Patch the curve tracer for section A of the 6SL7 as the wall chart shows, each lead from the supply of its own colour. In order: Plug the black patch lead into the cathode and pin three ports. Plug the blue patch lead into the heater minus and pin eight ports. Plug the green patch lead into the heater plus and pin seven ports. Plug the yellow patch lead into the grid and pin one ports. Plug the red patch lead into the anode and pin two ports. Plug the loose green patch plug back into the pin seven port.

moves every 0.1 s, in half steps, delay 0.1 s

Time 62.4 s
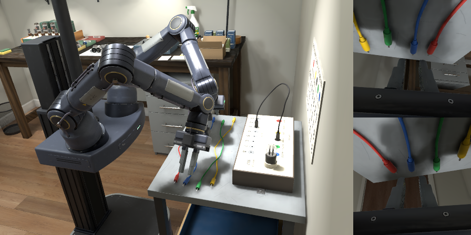C527 R494649445470577444588500453022e453556451 L527649546516577562403500525022e499560573

hold
R498498500500498500500
hold
R498500502500500500500 L498502500
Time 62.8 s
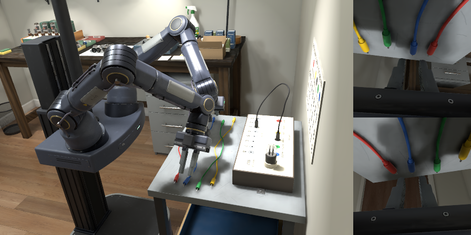C527 R494649444470576443589500454022e454556452 L528649546516576562403500525022e499561572

R498514500 L498516500
R500530500 L496530501500498502500
R500532500 L498532500
R498526500 L498524500
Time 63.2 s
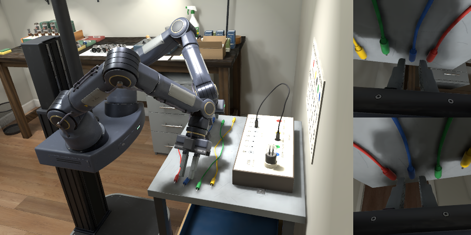C527 R494653444470576443589500454022e456558452 L527653546515577563403499524022e500563572

L498512500
hold
R498498502
R498500502500500500478 L498498500500500498478
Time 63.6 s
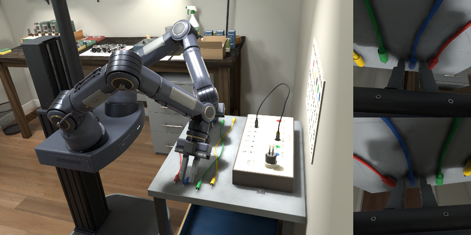C527 R494656444470576443589500454022e457560452 L527656546515576563403499524022e501565571

hold
L498498500500500500500
hold
hold
